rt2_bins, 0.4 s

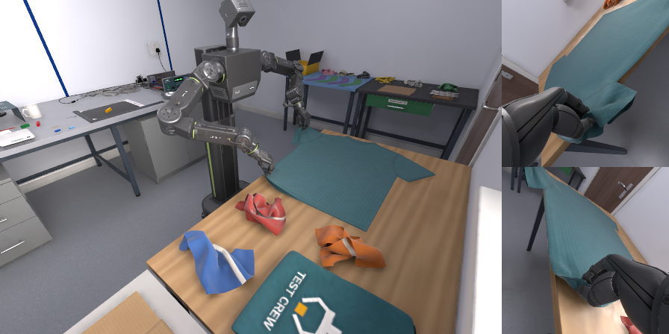R 443 -243 821, -3 0 -100, 70 71 -2, 0, tips 15 39 102, 17 51 106, 4 48 105, -11 44 103, -23 45 92. L 356 231 842, -3 0 -100, -99 17 3, 0, tips 16 -38 102, 19 -50 106, 6 -45 104, -11 -41 102, -23 -43 92. Base. Camera 975 -952 1412, -55 63 -54, 77 64 -3

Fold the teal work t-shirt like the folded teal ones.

0 137 128 142 127 145 128 255 128 128 128 128 128 128 128 128 128 128 128 128 128 128 128 148 128 161 128 145 128 255 128 128 128 128 128 128 128 128 128 128 128 128 128 128 128 128 128 128
